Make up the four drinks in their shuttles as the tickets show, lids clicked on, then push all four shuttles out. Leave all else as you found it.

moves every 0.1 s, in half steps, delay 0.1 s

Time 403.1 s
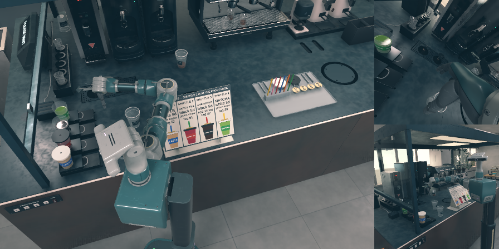C550 R380793539500600500478500598096t515488623i524605624m506607625r490540566l479539559e470746507

hold
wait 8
B499499500
B496497499
R503498497 B492494497
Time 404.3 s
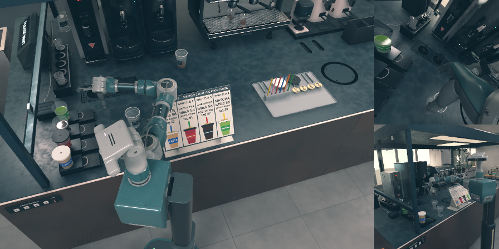C550 R380793539500600500478500598096t515488623i524605624m506607625r490540566l479539559e470746507

B487492496
B482489495
B478485494
B474482492
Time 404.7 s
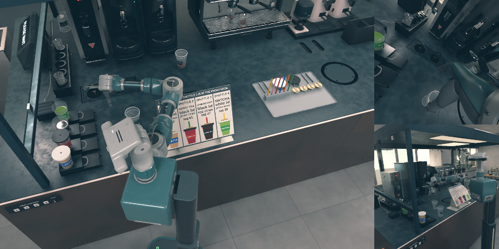C550 R391793544500600500480500598096t515488623i524605624m506607625r490540566l479539559e480746511

B471480491
B467478490
B463476490
B460473489
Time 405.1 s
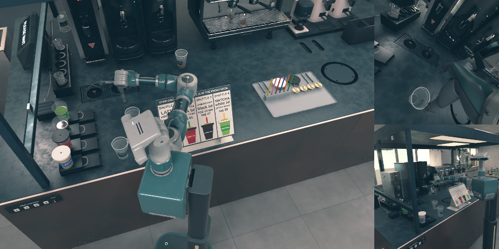C550 R408793553500600500482500598096t515488623i524605624m506607625r490540566l479539559e494746516

B457471487
B453469486
B450467485
B448465485
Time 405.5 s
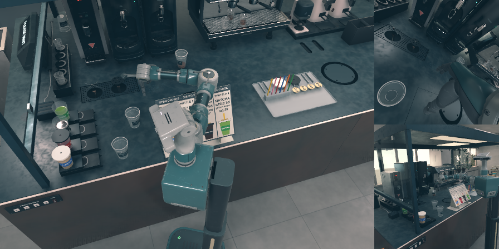C550 R440793566500600500486500599096t515488623i524605624m506607625r490540566l479539559e527746527

B446464484
B443463484
B441462483
B440461483
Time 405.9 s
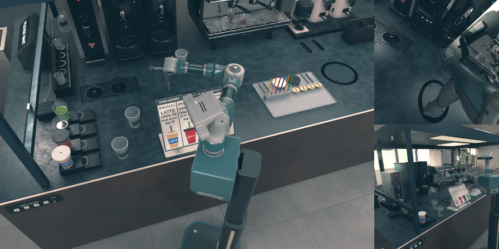C550 R476793580500600500491500600096t515488623i524605624m506607625r490540566l479539559e560746536

B439460482
B439459482
B438459482
B438459482
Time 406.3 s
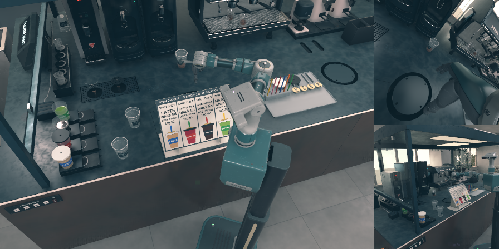C550 R510793591500600500496500600096t515488623i524605624m506607625r490540566l479539559e588746543

B438459482
B438459482
B438460482
B440461483
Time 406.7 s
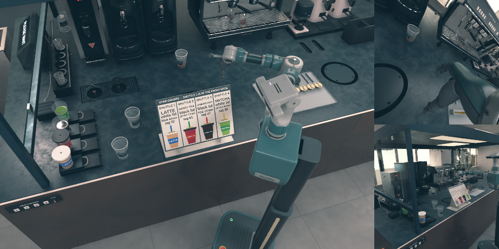C550 R556793603500600500502500600096t515488623i524605624m506607625r490540566l479539559e636746551

B442462483
B443462484
B445463484
B447465485
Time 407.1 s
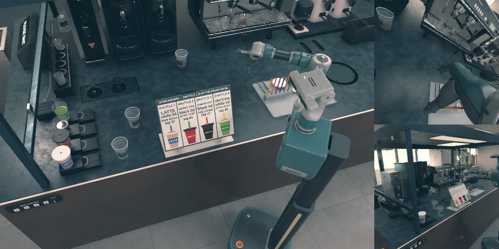C550 R590793610500600500507500600096t515488623i524605624m506607625r490540566l479539559e662746554

B450467485
B452469486
B455470487
B459472488
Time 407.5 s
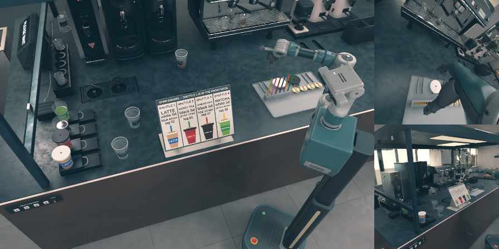C550 R623793616500600500511500599096t515488623i524605624m506607625r490540566l479539559e694746557

B463475489
B466478490
B469480492
B473482493
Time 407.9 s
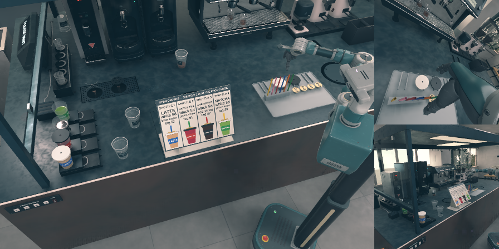C550 R648793619500600500514500599096t515488623i524605624m506607625r490540566l479539559e718746557

B478485493
B482487494
B486490496
B490493498
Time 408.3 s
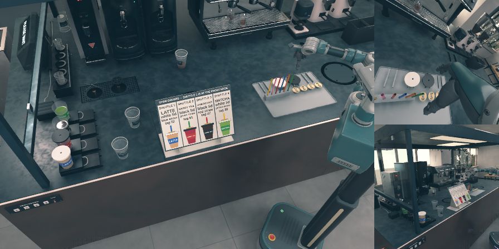C550 R663792620500600500516500599096t515488623i524605624m506607625r490540566l479539559e733746558

hold
B499499499
hold
hold
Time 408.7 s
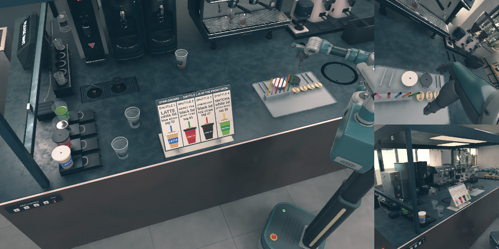C550 R666792620500600500516500599096t515488623i524605624m506607625r490540566l479539559e736746558

hold
hold
hold
hold
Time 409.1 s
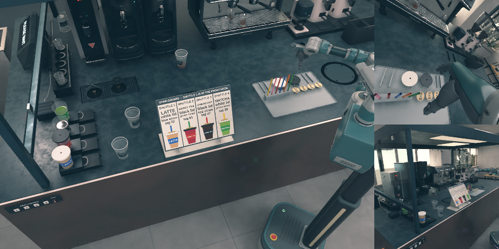C550 R666793621500600500517500599096t515488623i524605624m506607625r490540566l479539559e736746558

hold
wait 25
R513510517500506500500t500501500i499499500m500498500
R525522538500512500500
R535532559500516500500
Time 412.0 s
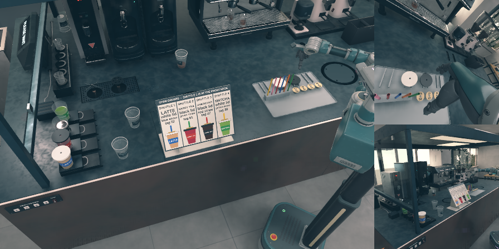C550 R667793622500600500518500598096t515488623i524605624m506606625r490540566l479539559e736746558

R541538571502520501500
R545546573502522501500
R540552567502520501500
R531568551502514501500
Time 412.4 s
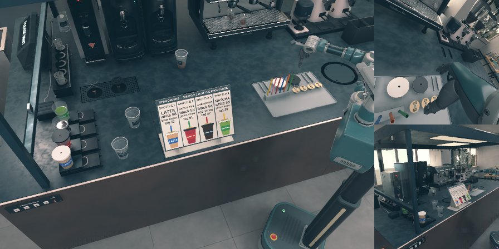C550 R675802637500600499532501595096t515489623i523604624m506605625r490540566l479539559e732747560

R520584533502508501500
R512594519
R507596509503502499500
R505594504
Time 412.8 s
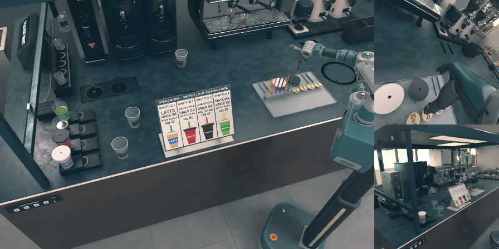C550 R680820646500600499538501592096t515489623i523604624m506605625r490540566l479539559e726750563

R505588504
R505570504
R502548501
R503532499
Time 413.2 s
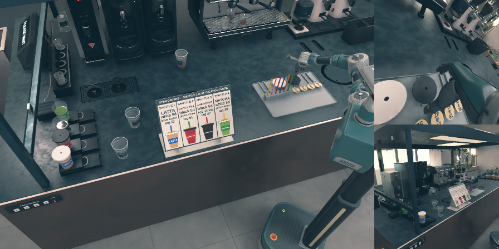C550 R681840648500600500539500592096t515489623i523604624m506605625r490540566l479539559e719755566

R503520499
R501508496
R499502496
hold
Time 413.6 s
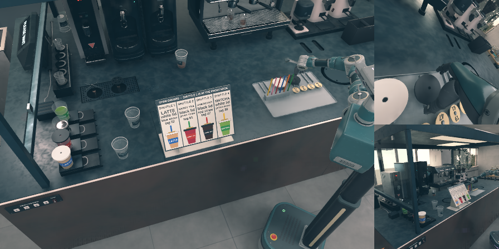C550 R681844648500600500539500592096t515489623i523604624m506605625r490540566l479539559e717756566

hold
hold
hold
hold
R499496496
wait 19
R499512496t500501501i500500501
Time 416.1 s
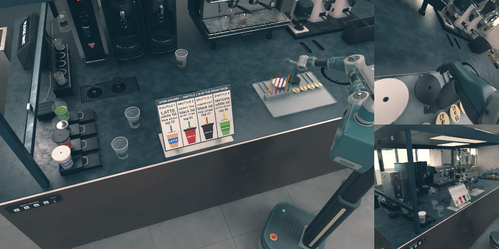C550 R681844648500600500539500592096t515489623i523604624m506605625r490540566l479539559e717756566

R499526496t500499500i500501500m500502500e479508505
R501528498499502502500
R499522497
R502518494500500500500
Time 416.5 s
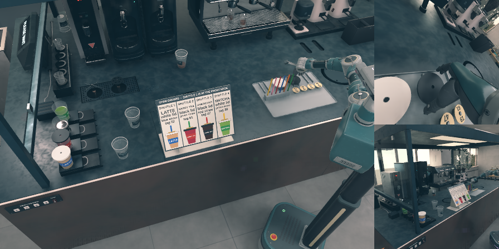C550 R681849648499600500539500592096t515488623i523605624m506606625r490540566l479539559e715757567

R502512494
R501506496
hold
hold
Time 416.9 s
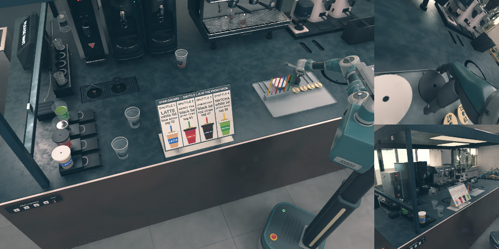C550 R681852648500600500539500592096t515488623i523605624m506607625r490540566l479539559e713759567

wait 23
Rt500502501i500499501m500499500
Rt500510501i500490501m500494500
Rt500516501i500485501m500488500
Rt500513501i500489500m500488500
Rt500499501i500503500m500488500
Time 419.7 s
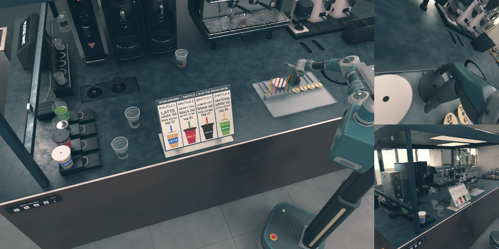C550 R681852648500600500539500592089t514494623i524597625m506599625r490540566l479539559e713759567

Rt501508504i500493501m500495500
Rt501529505i499482502m500487500r500500497l500500498
Rt502553499i499472500m500478498
Rt502557496i498473500m500476497l501500497
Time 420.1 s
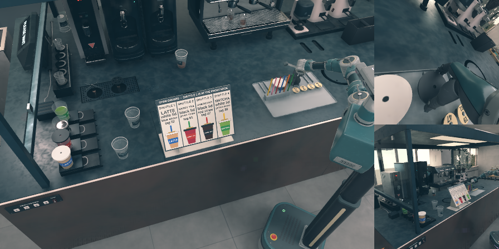C550 R681852648500600500539500592088t515493625i524596626m506596625r490540565l479539559e713759567

R501486496t502556495i498472499m500475497r500500497
R501470496t503555495l501501498
R501448496i497471499r500500497l500500498
R501428496r500500497l500500498
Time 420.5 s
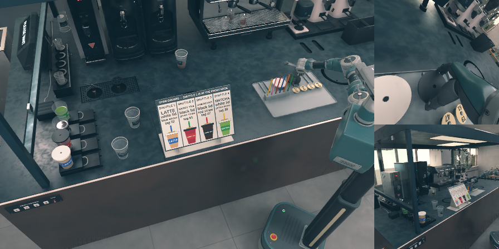C550 R681849648500600500539500592085t514496625i525596625m506596625r490540562l479540556e715758567

R502414494
R499404496r500501497l500501498
R499402496
R499402496
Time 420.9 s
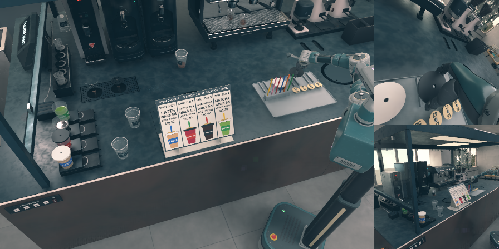C550 R681832648500600500539500592085t514496625i524596625m506596625r491540559l479540554e722752565

R492402493500496500500r499501498l500501498
R481402489500490500500
R467408484500482500500
R454416480500476500500t504554495r500502499
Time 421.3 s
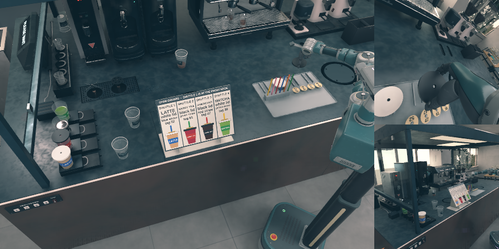C550 R679811647500600500536500593085t514496625i524596625m506596625r490542556l478541551e727749563

R443426476501472498500
R435432475500468500500
R431436474500466500500
R431436472500468500500
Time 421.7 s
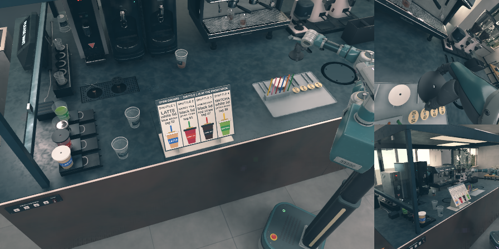C550 R667794643500600500516500599085t514496625i524596625m506596625r490543555l478541551e727748563

R439444475500472500500
R454458480500478500500
R472474488502486501500
hold
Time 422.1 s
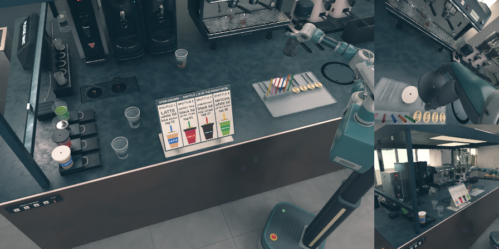C550 R653782638500600500494500600085t514496625i524596625m506596625r490543555l478541551e722747565

R499496496499498502500t503553495
R501498496
R501498496500500500500
hold
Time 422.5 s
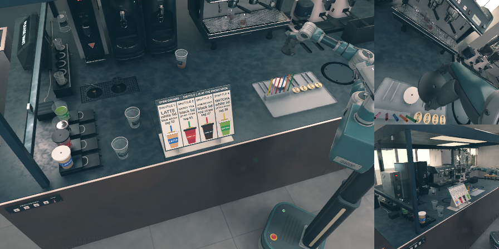C550 R652782638500600500492500600085t514496625i524596625m506596625r490543555l478541551e722747565

B501501500
B504503501
B508505502
B512508503
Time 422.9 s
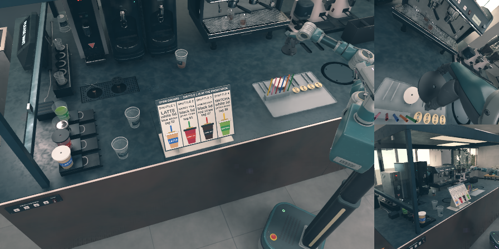C550 R652782638500600500492500600085t514496625i524596625m506596625r490543555l478541551e721747565

B515511503
B519514504
B522516505
Rt503552496i497470499 B526519505
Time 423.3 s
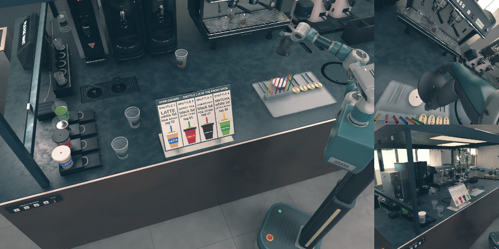C550 R640782637500600500491500600085t514496625i524596625m506596625r490543555l478541551e708747564

B529521506
B532524507
B535526508
B538528508
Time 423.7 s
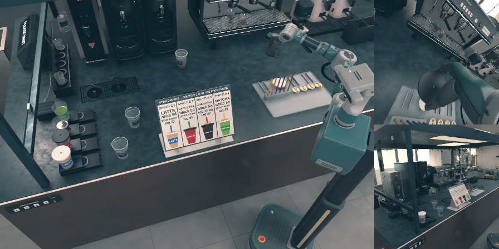C550 R623782635500600500489500599085t514495625i524596625m506596625r490543555l478541551e694747563

B541530508
B543532509
B546533510
B548535511
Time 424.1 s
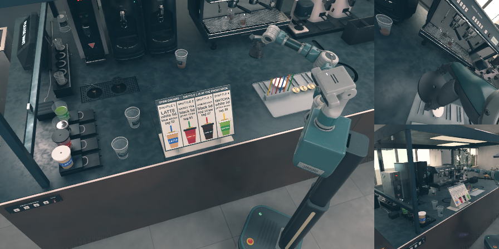C550 R597782630500600500487500599085t514495625i524596625m506596625r490543555l478541551e670747561

B550537511
B552539511
B554539511
B555540511
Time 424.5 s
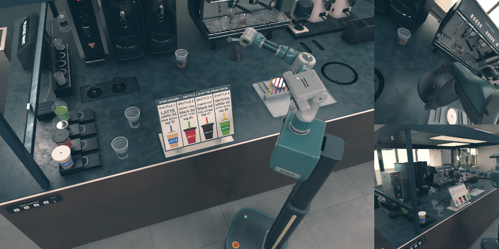C550 R559782623500600500483500599085t514495625i524596625m506596625r490543555l478541551e631747556

B556541512
B557542512
Rt503551496 B558543513
B558543513
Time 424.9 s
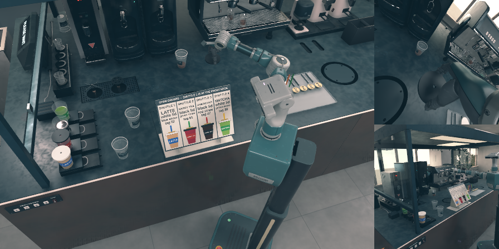C550 R523782615500600500480500598085t514495625i524596625m506596625r490543555l478541551e596747550

B558543513
B558543512
B559543512
B558543512
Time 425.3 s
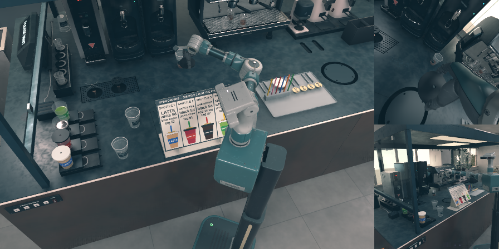C550 R485782605500600500476500597085t514495625i524595625m506595625r490543555l478541551e561747543

B557542512
B556541512
B555540512
Rt502550497i498469499m500475498 B553539511
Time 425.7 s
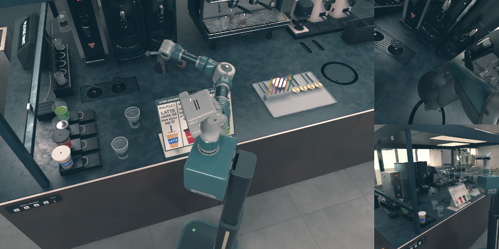C550 R452782595500600500473500596085t514495625i524595625m506595625r490543555l478541551e535747537

B551538511
B550537511
B548535510
B546534510
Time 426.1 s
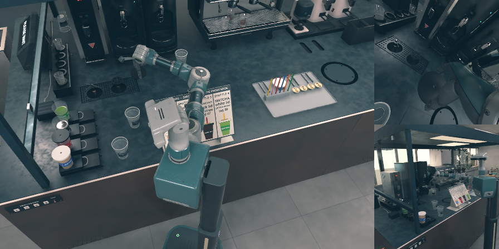C550 R416782582500600500469500595085t514495625i524595626m506595626r490543555l478541551e497747526

B543532509
B541530509
B538527508
B535525507
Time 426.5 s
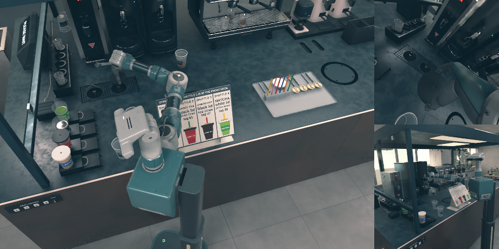C550 R392782573500600500467500594085t514495625i524595626m506595626r490543555l478541551e478747520

B531523506
B528521506
B525518506
B522516505
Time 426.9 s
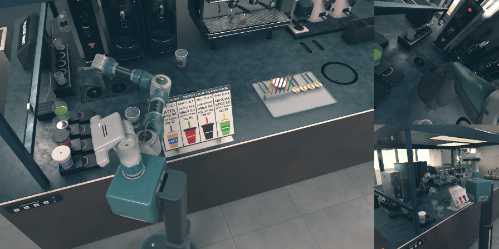C550 R372782565500600500465500594085t514495625i524595626m506595626r490543555l478541551e460747514

B518513504
B515511503
B511508502
B507505501
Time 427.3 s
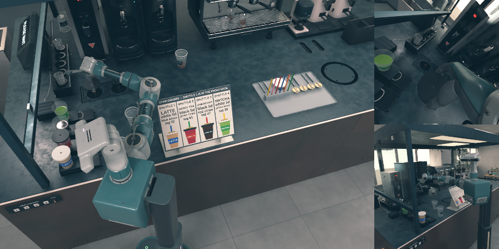C550 R359782560500600500464500593085t514495625i524595626m506595626r490543555l478541551e447747509

hold
hold
hold
hold
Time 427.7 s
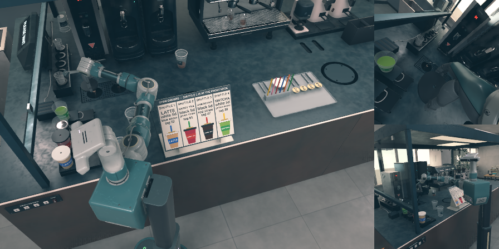C550 R358782559500600500464500593085t514495625i524595626m506595626r490543555l478541551e446747509

hold
hold
hold
hold
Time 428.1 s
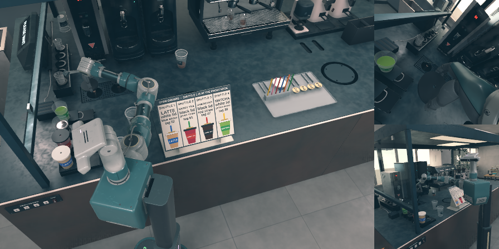C550 R358782559500600500464500593085t514495625i524595626m506595626r490543555l478541551e446747509

R491510484500492500500
R474524470500482500500
R459538458500472500500
R451544451502468501500
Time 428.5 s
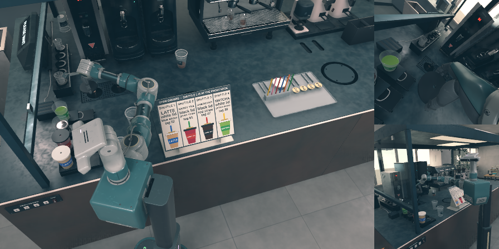C550 R354785555500600500455500589085t514495625i524595626m506595626r490543555l478541551e445748509

R448548450502466501500
R448548448499466502500
R448550450499466502500
R446552454500470500500
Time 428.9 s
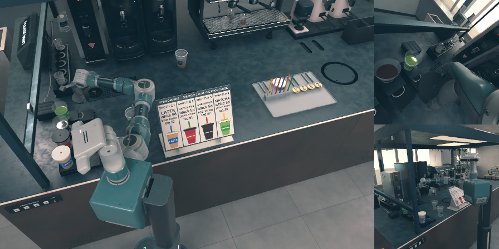C550 R344795546500600500436500577085t514495625i524595626m506595626r490543555l478541551e442749509

R440552464498480499500
R441550475498490499500
R457544485
R476536490498500499500
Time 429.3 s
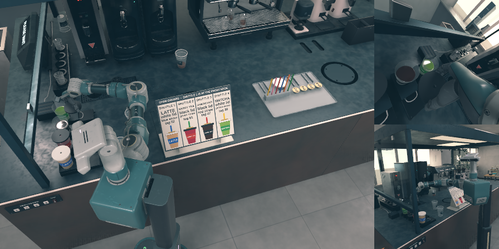C550 R331807539501600499425501566085t514495625i524595626m506595626r490543555l478541551e432753509

R491526495t503551497i496469499m501476497
R501518498
R501510496502500501500
hold
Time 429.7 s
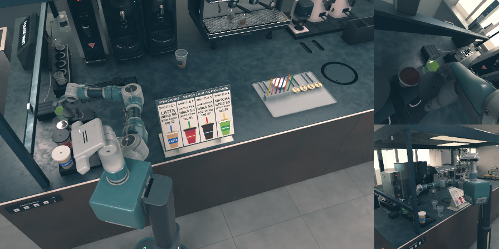C550 R328814538501600498425502566085t514494625i523595626m506595626r490543555l478541551e428756508

hold
hold
hold
R484500486
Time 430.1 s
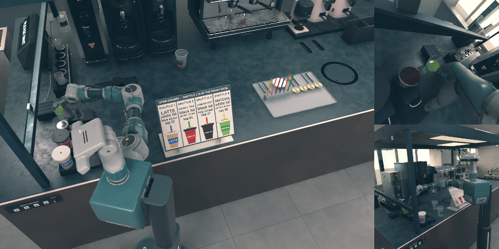C550 R328814538501600499425502566085t514494625i523595626m506595626r490543555l478541551e428756508

R463502472e462502493
R447502463498500499500
R444504461
R451510464
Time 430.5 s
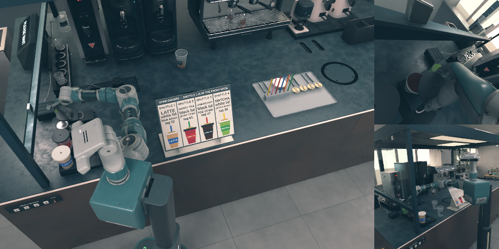C550 R319815532501600498425503566085t514494625i523595626m506595626r490543555l478541551e421756507

R463516472
R480522485
R496526492
R503522497
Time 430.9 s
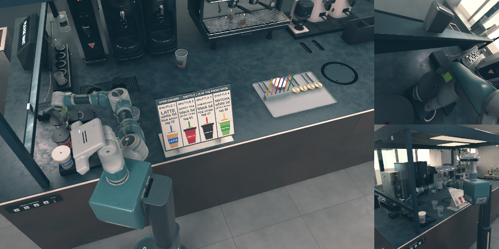C550 R312819528502600498425503566085t514494625i523595626m506595626r490543555l478541551e413759504

R503518497
R501516496
R501524498
R501530498500500500500
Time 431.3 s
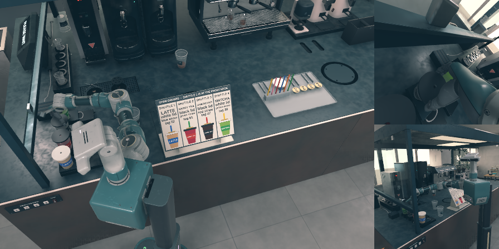C550 R312822528501600498425502566086t514494625i523594626m506594626r490543555l478541551e412760504

R503534497t504557495i499473499m500476496
R503534497
hold
hold
